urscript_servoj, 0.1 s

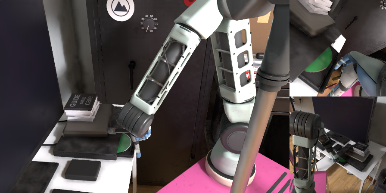R joints -34 12 40 134 -42 68 147, 469 236 21, -2 -3 -100, 70 -71 0, 46, tips 4 -13 101, 18 54 106, 5 36 62, -9 34 56, -18 33 50. Camera -46 646 600, 66 -56 -50, -65 -76 1
servoj([-0.6005, 0.2049, 0.7010, 2.3335, -0.7288, 1.1805, 2.5673])
rq_move(110)
set_thumb([0.004, -0.013, 0.101])
set_index([0.018, 0.054, 0.106])
set_middle([0.005, 0.036, 0.062])
set_ring([-0.009, 0.034, 0.056])
set_little([-0.018, 0.033, 0.050])

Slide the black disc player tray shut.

servoj([-0.6019, 0.2326, 0.6871, 2.3000, -0.7690, 1.1702, 2.5782])
rq_move(111)
set_thumb([0.004, -0.012, 0.101])
set_middle([0.005, 0.036, 0.063])
